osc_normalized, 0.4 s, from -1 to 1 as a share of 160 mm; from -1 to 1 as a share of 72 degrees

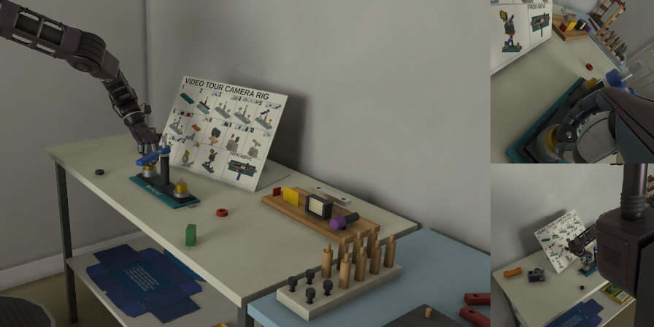R 533 -217 67, 0 0 -100, 14 -99 0, 20, tips 13 22 104, 20 55 105, 6 56 105, -8 33 50, -18 33 45. Base. Camera -221 -1622 636, 59 73 -34, 79 -62 3

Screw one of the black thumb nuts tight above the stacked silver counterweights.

[0.004, -0.002, 0.003, 0.004, 0.001, 0.000, 0.31, -0.008, -0.106, 0.024, 0.009, 0.077, 0.014, 0.001, 0.067, 0.017, 0.000, 0.000, 0.000, 0.001, 0.000, 0.008, 0.000, 0.000, 0.000]
